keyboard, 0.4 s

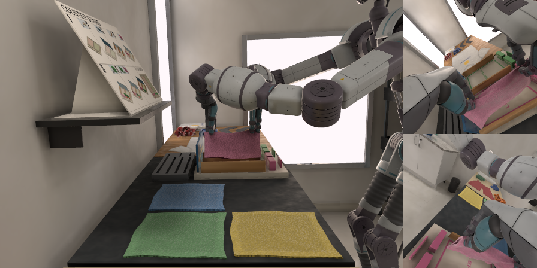R 219 231 1331, 0 100 -1, -7 -1 -100, 0, tips 21 41 154, 31 61 154, 6 63 155. L 33 230 1338, -1 100 0, -6 0 -100, 0, tips 22 -49 154, 29 -69 154, 6 -65 154. Base. Camera 434, -1 18 98, 100 4 0

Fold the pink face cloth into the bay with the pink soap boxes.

R> f13 s10 x1 L> f13 s11
